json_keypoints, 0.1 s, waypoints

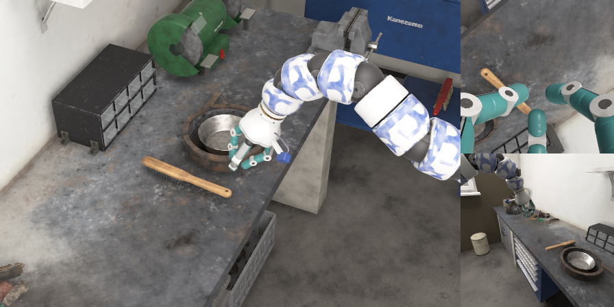R 777 45 267, 40 15 -90, 81 41 42, 19, tips 0 -18 147, 15 9 147, -15 9 147. Camera 290 1172 1400, 30 -68 -67, -91 -41 0
{"arm": {"points": [729.6, 26.9, 376.1, 761.5, 36.6, 259.1, 793.4, 52.7, 275.8], "thumb": [0.0, -18.0, 146.8], "index": [15.3, 8.7, 146.7], "middle": [-15.3, 8.7, 146.6]}}

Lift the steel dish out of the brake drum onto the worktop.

{"arm": {"points": [751.2, -41.0, 365.8, 783.2, -27.1, 249.3, 818.7, -31.1, 265.1], "thumb": [0.0, -17.5, 146.7], "index": [15.8, 8.5, 146.3], "middle": [-15.8, 8.5, 146.3]}}
